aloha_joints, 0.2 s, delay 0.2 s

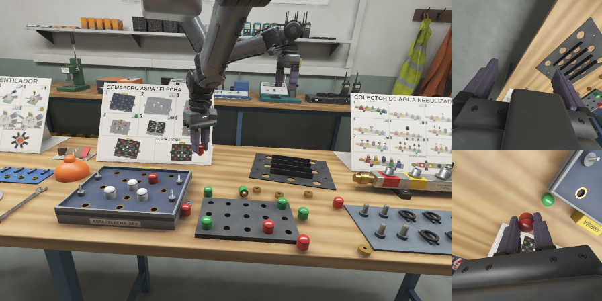R joints 7 71 -93 132 -10 -61 -11, 53 -255 104, 0 1 -100, -94 -35 0, 24. L joints 24 -11 -39 89 16 -115 25, 461 -51 271, 0 0 -100, 0 -100 0, 94. Torso joints 690. Base. Camera -104 -979 399, 30 88 -38, 95 -30 4
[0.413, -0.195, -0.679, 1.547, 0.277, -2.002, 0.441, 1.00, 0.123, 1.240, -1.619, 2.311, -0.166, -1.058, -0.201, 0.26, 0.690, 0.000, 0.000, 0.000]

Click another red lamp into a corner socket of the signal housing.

[0.414, -0.195, -0.680, 1.547, 0.277, -2.003, 0.442, 1.00, -0.034, 1.301, -1.747, 2.316, 0.386, -0.986, -0.352, 0.01, 0.690, 0.000, 0.000, 0.000]
